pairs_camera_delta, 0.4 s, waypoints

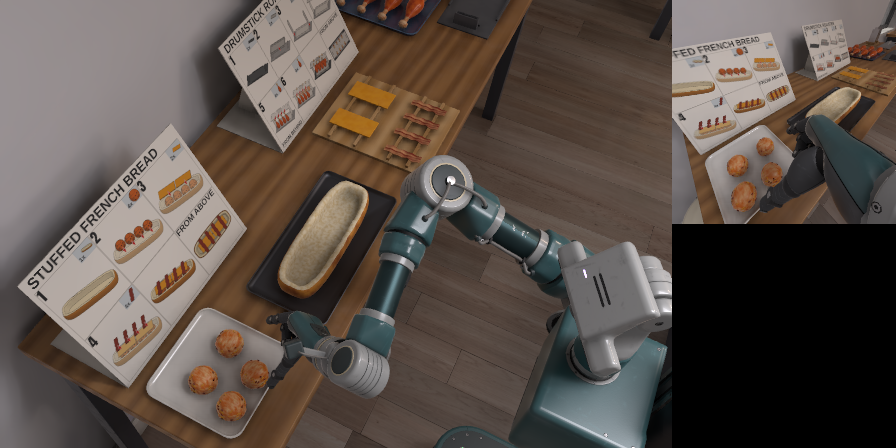R -111 219 1141, -64 48 60, -7 -81 57, 72, tips 15 -12 123, 16 105 124, 6 44 74, -10 40 66, -21 39 60. Base. Camera 1212, 3 -58 -82

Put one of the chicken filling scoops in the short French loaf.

position x=-6 y=+14 z=+27 rotation rx=+0.5 ry=+0.0 rz=+0.0 grip=-15 thumb thumb_x=+0 thumb_y=+11 thumb_z=+1 index index_x=+0 index_y=-11 index_z=+1 middle middle_x=+0 middle_y=+0 middle_z=+0 ring ring_x=+0 ring_y=+0 ring_z=+0 little little_x=+0 little_y=+0 little_z=+0
